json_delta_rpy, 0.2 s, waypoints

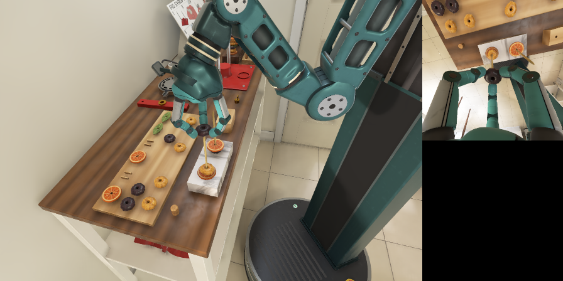R 384 -83 1029, 0 0 -100, -98 -19 0, 30, tips 0 -23 152, 20 12 152, -20 12 152. Base. Camera 478 296 1356, -20 -70 -69, -94 34 -7

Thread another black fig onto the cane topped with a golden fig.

{"arm": {"position": {"x": 0.1, "y": 0.0, "z": -14.7}, "rotation": {"roll": 0.0, "pitch": -0.1, "yaw": 0.0}, "grip": 0.10, "thumb": {"thumb_x": 0.0, "thumb_y": 6.5, "thumb_z": -2.4}, "index": {"index_x": -7.6, "index_y": -4.2, "index_z": -3.0}, "middle": {"middle_x": 8.3, "middle_y": -4.6, "middle_z": -3.7}}, "base": {"forward": -0.2, "left": 0.0, "turn_left": 0.0}}
